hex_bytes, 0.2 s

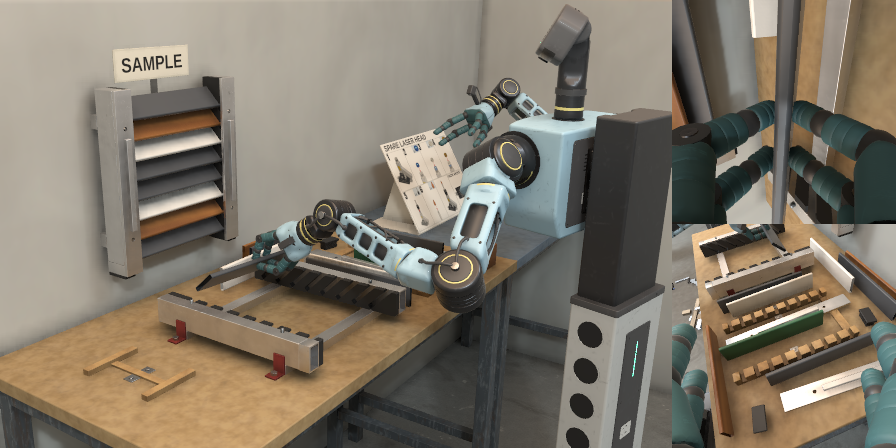R 334 372 2037, -68 48 -56, -57 13 81, 112, tips 19 -66 131, 19 66 131, -19 66 131, -19 -66 131. L -151 565 1572, -70 59 41, 48 81 -34, 4, tips 19 11 129, 19 -10 128, -19 -11 129, -19 9 129. Base. Camera 694, 0 29 96, 100 -1 0

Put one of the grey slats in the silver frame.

8008008008008008000008008008008008008008008008008008008008017FA83A7B577A79CFFF800800800800800800800800800800800800800800800
